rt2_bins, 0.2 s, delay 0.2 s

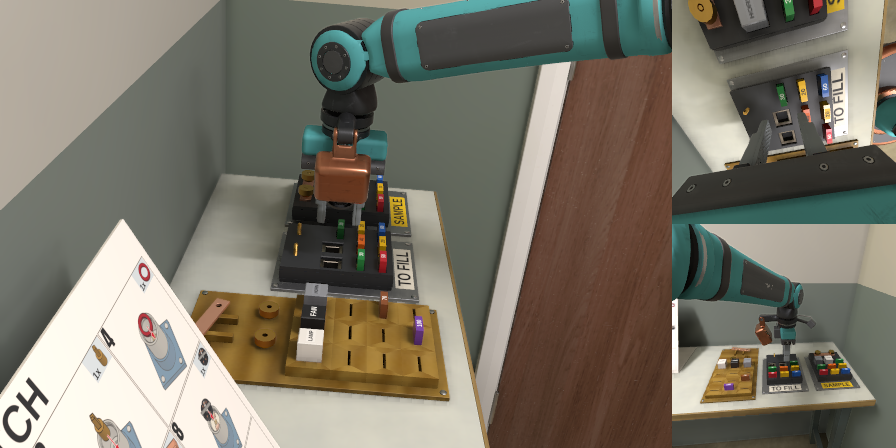R 434 -413 78, 0 0 -100, -95 31 0, 38. Camera 710 424 521, -27 -84 -46, -96 27 7

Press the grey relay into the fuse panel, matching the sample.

0 144 161 128 128 128 128 167
